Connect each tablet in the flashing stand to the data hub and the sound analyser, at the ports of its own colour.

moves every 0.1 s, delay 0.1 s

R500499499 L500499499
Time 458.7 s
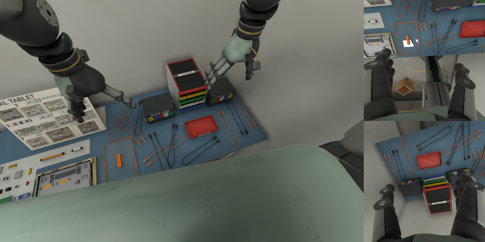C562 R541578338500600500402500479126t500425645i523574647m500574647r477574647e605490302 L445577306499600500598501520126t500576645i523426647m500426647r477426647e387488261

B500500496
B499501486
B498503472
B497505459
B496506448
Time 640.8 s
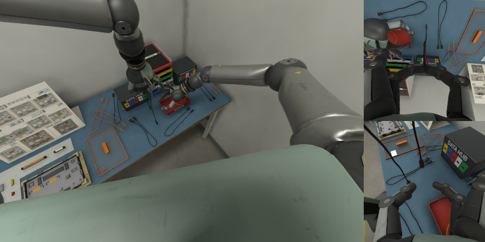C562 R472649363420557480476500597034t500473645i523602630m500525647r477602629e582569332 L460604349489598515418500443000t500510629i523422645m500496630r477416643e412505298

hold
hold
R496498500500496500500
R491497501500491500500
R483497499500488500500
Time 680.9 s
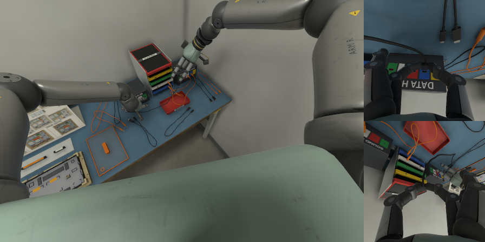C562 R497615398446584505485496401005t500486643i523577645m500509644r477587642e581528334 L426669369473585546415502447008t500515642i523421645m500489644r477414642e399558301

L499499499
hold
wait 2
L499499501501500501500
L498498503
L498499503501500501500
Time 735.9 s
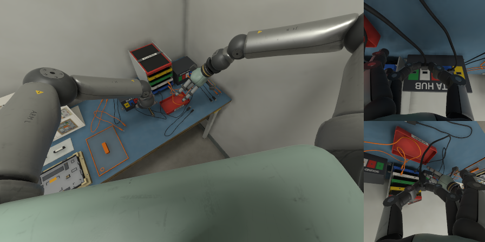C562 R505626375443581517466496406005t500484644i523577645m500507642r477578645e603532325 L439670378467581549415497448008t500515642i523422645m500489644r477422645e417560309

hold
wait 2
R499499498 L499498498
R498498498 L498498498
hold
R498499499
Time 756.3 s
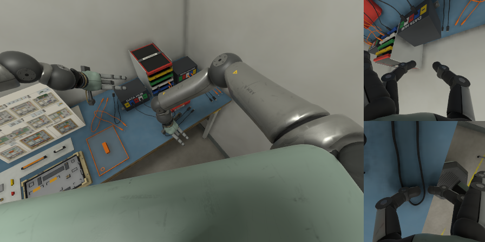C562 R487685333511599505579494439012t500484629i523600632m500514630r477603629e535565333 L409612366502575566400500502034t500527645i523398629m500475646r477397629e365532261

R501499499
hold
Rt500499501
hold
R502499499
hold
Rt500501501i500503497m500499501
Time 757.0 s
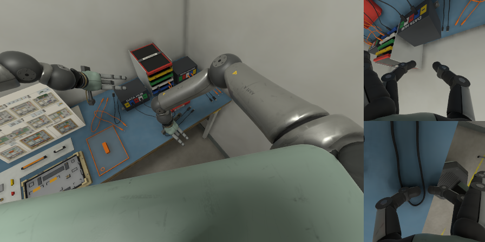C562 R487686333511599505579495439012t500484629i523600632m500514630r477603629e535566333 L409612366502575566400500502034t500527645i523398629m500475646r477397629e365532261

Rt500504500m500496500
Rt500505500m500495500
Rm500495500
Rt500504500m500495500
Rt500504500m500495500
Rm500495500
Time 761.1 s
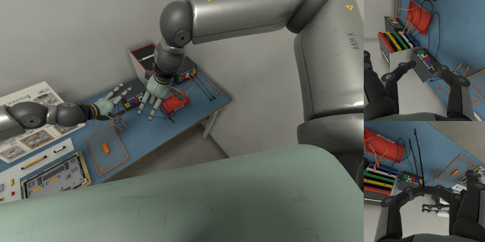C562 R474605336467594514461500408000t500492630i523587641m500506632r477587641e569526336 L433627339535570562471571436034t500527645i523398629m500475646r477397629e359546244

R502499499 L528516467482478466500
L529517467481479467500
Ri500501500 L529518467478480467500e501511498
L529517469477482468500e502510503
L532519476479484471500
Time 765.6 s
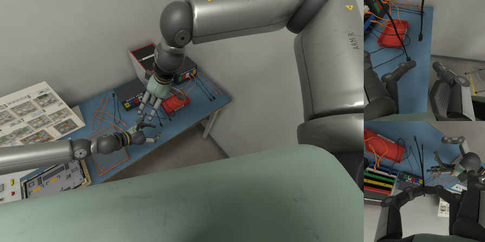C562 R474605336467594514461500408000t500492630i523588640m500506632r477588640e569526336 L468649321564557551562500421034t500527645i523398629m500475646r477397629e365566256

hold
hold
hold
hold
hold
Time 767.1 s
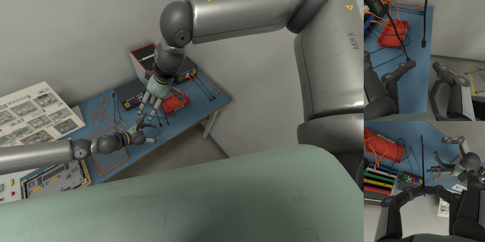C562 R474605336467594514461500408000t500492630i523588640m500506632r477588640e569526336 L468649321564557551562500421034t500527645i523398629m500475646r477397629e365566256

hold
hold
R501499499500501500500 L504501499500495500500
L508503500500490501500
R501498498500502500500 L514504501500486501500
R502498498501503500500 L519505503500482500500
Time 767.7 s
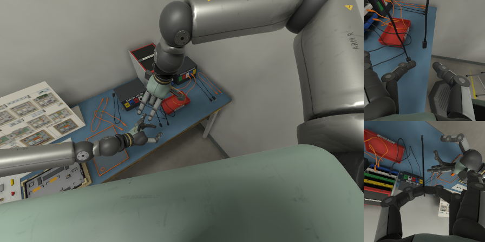C562 R474605336468594514460500408000t500492630i523588640m500506632r477588640e569526336 L470650321560557555567500426034t500527645i523398629m500475646r477397629e366568257

R502499499501503500500 L521506507500482500500
R502499499 L521505512501485500500
R501499499500501500500 L519503517501491500500e521519522
R501499499500501500500 L516501518500495500500e517508522
L512499516
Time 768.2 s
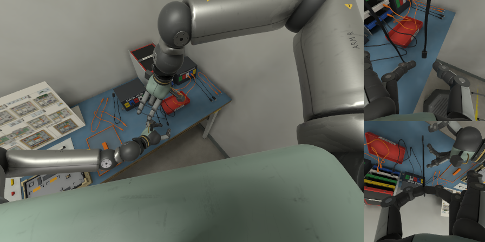C562 R474604336469594516457501410000t500492630i523588640m500506632r477588640e568526336 L479652327544557570585500447034t500527645i523398629m500475646r477397629e376583266

L509499511
L504499505
hold
hold
hold
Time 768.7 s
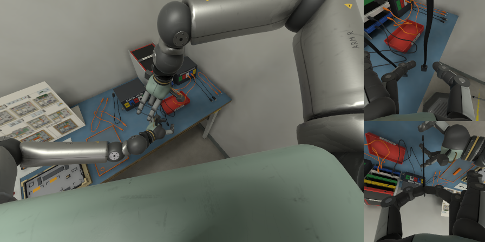C562 R474604336469594516456501410000t500492630i523588640m500506632r477588640e568526336 L483652333542557570586500448034t500527645i523398629m500475646r477397629e379584271

hold
hold
L501500499
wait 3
L499498496t500496500m500503500
L497497495t500496499i500500501m500506499r500501501
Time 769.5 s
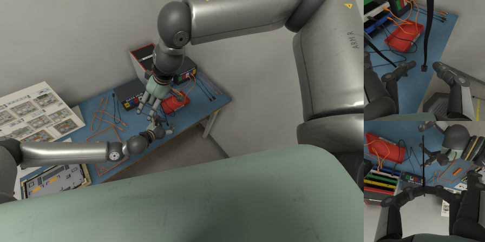C562 R474604336469594516456501410000t500492630i523588640m500506632r477588640e568526336 L483652333542557570586500448034t500527645i523398629m500475646r477397629e379584271

L498497496t500482494i500502502m500525491r500503503
Lt500498500i500500501m500501500r500501500
Lt500497501m500499502
Lt500499500m500501501
Lt500481492i500504504m500529486r500500499
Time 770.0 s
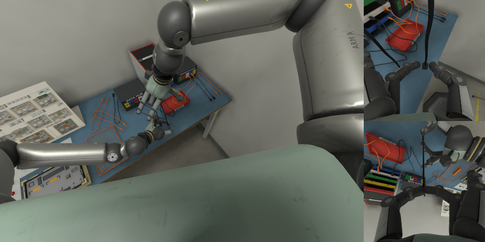C562 R474604336469594516456501410000t500492630i523588640m500506632r477588640e568526336 L482652332542557570586500448019t500519644i523398629m500483646r477401632e378583270

Lt500467481i500506505m500548466r500502501
Lt500501501i500499499m500498502r500495496
Lt500486494i500501500m500518491r500496496
Lt500472484i500503503m500536474r500498498
Lt500465477i500506505m500546460r500503503
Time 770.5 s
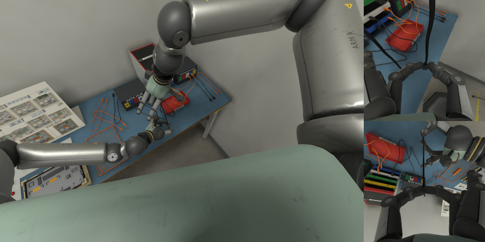C562 R474604336469594516456501410000t500492630i523588640m500506632r477588640e568526336 L482652332542557570586500448007t500515643i523401632m500490644r477403634e378583270

Li500506505m500545461r500505503
Li500506505m500546460r500504503
Li500507505r500505503
Lt500467479i500506504r500507504
Lr500504503
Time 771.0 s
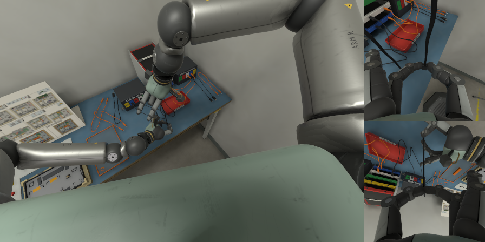C562 R474604336469594516456501410000t500492630i523588640m500506632r477588640e568526336 L482652332542557570586500448005t500513642i523409639m500490644r477410639e378583270

R506502502500498501500 Li500503502r500505503
R511506507500494502500 L501499499499500500500i500503502r500504502
R518510513500491504500 L501498499498500501500r500501500
R523512516501489505500 L501497499498500502500i500501500r500501500
R526514518501487505500 L502497499497500502500r500503501
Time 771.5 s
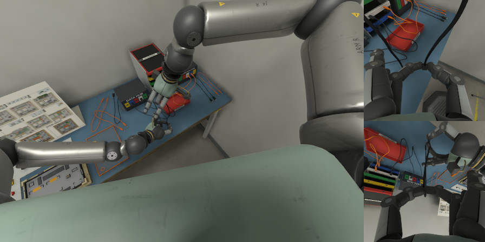C562 R480608341463592513465499406000t500492630i523588640m500506632r477588640e576529336 L482651332542559569586500448005t500513642i523414642m500490644r477416642e378583270

R527515519501486506500 L502497499497500502500
R527515520502486507500 L501497499497500502500i500503502r500504502
R526515519502486506500t500503498e535513486 L501497498497500502500i500505502r500504502
R524514518502488505500t500498499i500504497m500501498r500504497 L501497498497500502500e501492508
R520511516502489505500t500487499i500510493m500513499r500510493 L499498499
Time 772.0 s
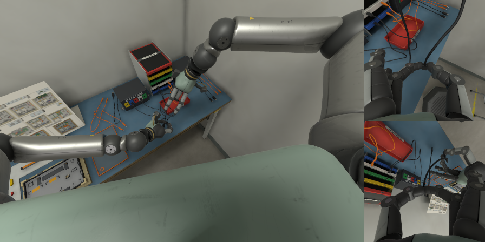C562 R493615351451587504490499400000t500491630i523588640m500506632r477588640e597538330 L482649331539564566586500448005t500513642i523418644m500490644r477421645e377579272

R515508511502492504500t500480500i500513491m500521499r500513491 L499498500498500501500i500503501
R510507506501495503500t500481501i500511491m500520500r500511492 Le500502499
R504502503r500507494
R502500500i500503497r500503497
R502495503i500502498
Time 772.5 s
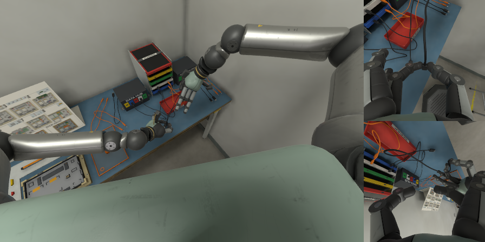C562 R499619357446584500501501400036t500472630i523599632m500526631r477602630e604542326 L482650331538567564586500448005t500513642i523422645m500490644r477422645e378579273

R504491509t500498500r500503497
R506487516t500499499r500503498 L500499499
R508483521
R510480524i500503498r500503497
R511480524r500501499
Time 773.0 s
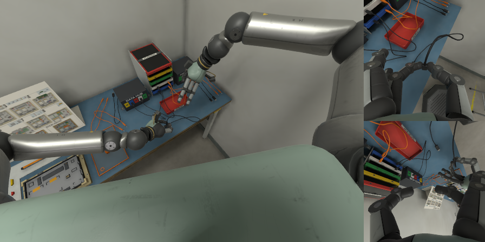C562 R502613365446584500501501400040t500470629i523598633m500528631r477602630e604539326 L482650331539566564586500448005t500513642i523422645m500490644r477422645e378579273

R510481523i500504496
R508484519i500503497
R506488514
R504491509
R502495504
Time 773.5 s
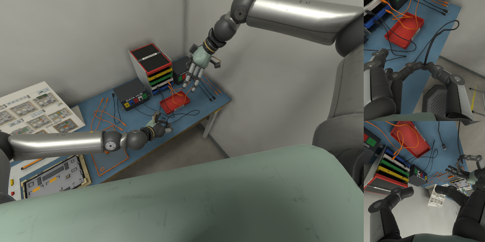C562 R506605376446584500501501400040t500470629i523602629m500528631r477602629e602535327 L482650331539566564586500448005t500513642i523422645m500490644r477422645e378579273

hold
hold
hold
hold
hold
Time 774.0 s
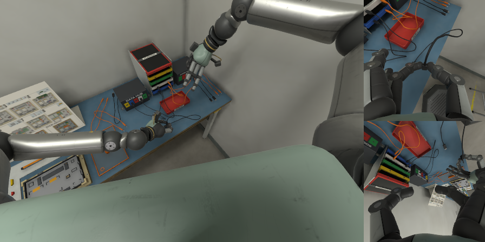C562 R507605377446584500501501400040t500470629i523602629m500528631r477602629e602535327 L482650331539566564586500448005t500513642i523422645m500490644r477422645e378579273

R499500498
L499499498
Lm500547459
hold
hold
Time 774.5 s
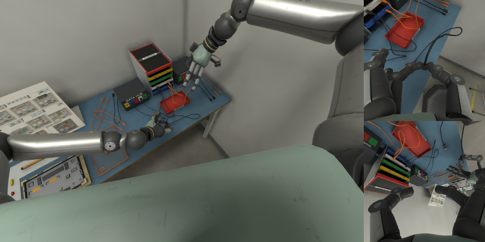C562 R506605377446584500501501400040t500470629i523602629m500528631r477602629e602535327 L481650331539566564586500448005t500513642i523422645m500490644r477422645e377578273

Rt500498503m500502502
Rt500490510m500512510
Rt500475517m500529516
Rt500461514m500535514
Rt500463507m500530507
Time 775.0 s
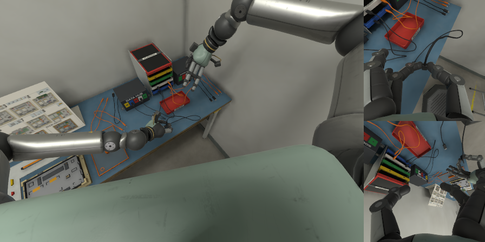C562 R506605377446584500501501400073t500456642i523602629m500547644r477602629e602535327 L481650331539566564586500448005t500513642i523422645m500490644r477422645e377578273

Rt500476501m500521501
Rt500488498
hold
hold
R501499495497503500500t500503500m500496500 L499494501502504504500
R502499490494506501500t500507500m500492500 L498489502505510509500
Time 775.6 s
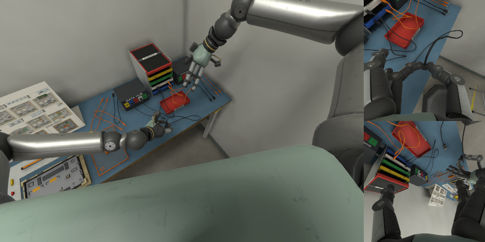C562 R506605377446584500501501400126t500425645i523602629m500575647r477602629e602535327 L481650331539566564586500448005t500513642i523422645m500490644r477422645e377578273

R504500483490510502500t500510500m500490499 L497482503509517513500
R507500478486514502500t500511500m500490499 L496477504512522517500
R508499474482518501500t500509499m500490499 L495472506514526521500e494468508
R508499471480520501500t500508500m500490500 L495468507517531524500e494462508
R509500469478521501500t500506500m500489500 L494466508518533525500e494462505
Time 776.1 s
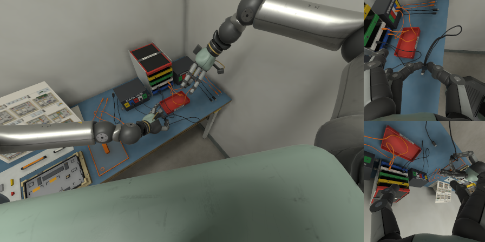C562 R509605368444583494479479404105t500437645i523602629m500560647r477602629e608538324 L480639334542566562559532426005t500513642i523422645m500490644r477422645e375568275

R509500468477521500500t500506500m500489500 L493465508519533525500e495463502
R508500469478520499500t500507500m500488500 L493465508520532524500e494467498
R508500471477520498500t500507499m500488500 L494465508521532524500t500468480m500547458e496468497
R506502475475520497500t500508499m500488500 L494465507522532524500
R503505482475521496500t500508500m500488500 L495465507522532524500
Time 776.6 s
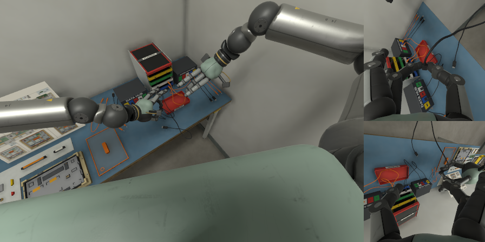C562 R514605351441579483445445436080t500446645i523602629m500544647r477602629e616542317 L476621338548565559486572432005t500513642i523422645m500490644r477422645e371548275

R500509489473522495500t500509500m500488500 L496465506523532523500
R497511496471523494500t500509500m500488500 L496465506523533523500
R493513504470524493500t500509500m500495500e485509513 L497465505523532523500e499474494
R490517511469525492500t500509500m500495500 L498464505524532523500e500473494
R488520519468525491500t500510500 L499464503525532523500e501477494
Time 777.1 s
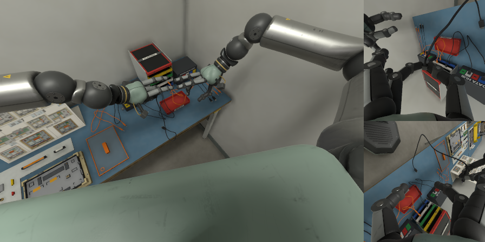C562 R514610347439573468424435498053t500457645i523602629m500528647r477602629e614548319 L474602342554564555427568493005t500513642i523422645m500490643r477422645e369535271

R485523525466526490500t500511500 L500464502525532522500e500480493
R484523528467524488500m500499500 L500466502524530520500e501482494
R484523527468521487500t500503500i500499501m500494499r500499501 L500469502523528518500e501484494
R485519522473518488500t500501500i500501500m500499500r500500499 L500473501520524515500
R488516517479514490500t500503500 L500477500516519512500
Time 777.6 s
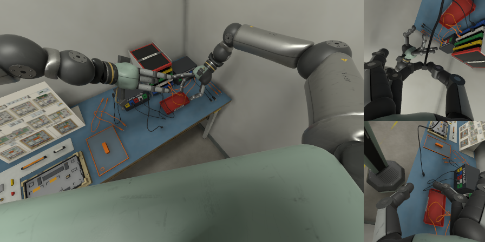C562 R506622360436562454428473564038t500469645i523602629m500525646r477602629e593555331 L474584344560563550424524560005t500513642i523422645m500490643r477422645e369523266

R491512510487509493500t500502500m500499500r500501499e464499511 L501481499511512508500
R492509503493505496500t500505499i500498502m500494499r500499501e477498506 L501485498507507505500
R493509498496503498500t500503500i500500499m500501500r500501500 L502488498504504503500
R493510495498502499500t500503500i500501499 L501489499502502501500
R492510493 L501489499
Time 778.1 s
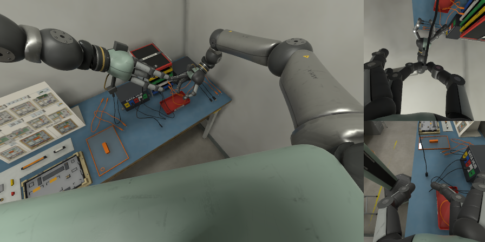C562 R500630365436557449438499578031t500472645i523601630m500521646r477602629e577557336 L474575344561562549438500578005t500513642i523422645m500490643r477422645e369519264

R491510492i500504497 L500489499
R491511492i500503497 L501489499
R491510491i500502498 L501489499
R492510491 L501490498
R492510492 L501489498
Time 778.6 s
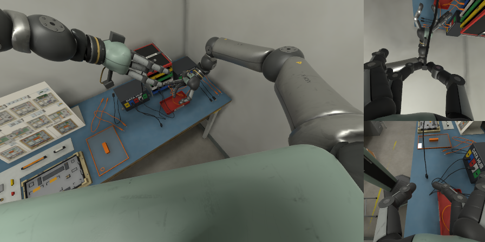C562 R495636361436557449438500579033t500473645i523603629m500524646r477603629e576562335 L474569344562562549438500579005t500513642i523422645m500490643r477422645e370517263

R491511491 L500488499
R491510491 L500489499
R492510492 L501490499
R491510492 L501489499
R491510492 L501489499
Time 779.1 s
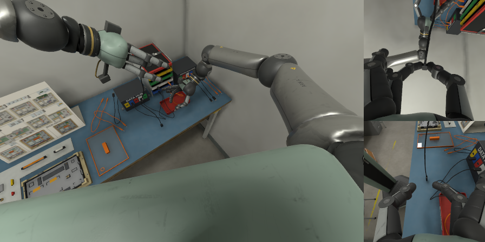C562 R490642358436557449438500579033t500473645i523603629m500524646r477603629e575567334 L474564344562562548438500579005t500513642i523422645m500490643r477422645e370515262

R492510491 L501489498e503493499
R492510491 L501489498
R492510492 L501488498
R492510492 L500489498
R492509492 L500489499
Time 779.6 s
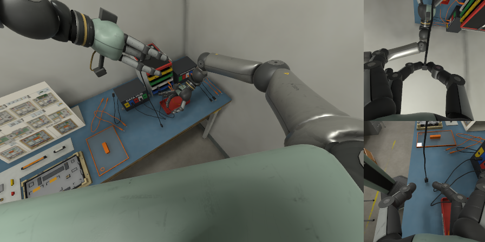C562 R485648354436557449438500579033t500473645i523603629m500524646r477603629e572572333 L474558344562562549438500579005t500513642i523422645m500490643r477422645e371512261

R493509493 L500487499
R495506494 L501484499
R498502496 L501479499
L502475498
L502473498
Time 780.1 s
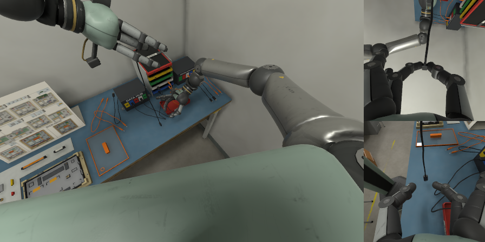C562 R482652351436557450438500579033t500473645i523603629m500524646r477603629e571575332 L474550344562562549438500579005t500513642i523422645m500490643r477422645e371509260

L501473498500501500500e506488498
L501477499
L501483499
L501491499
R500499499 L500497499
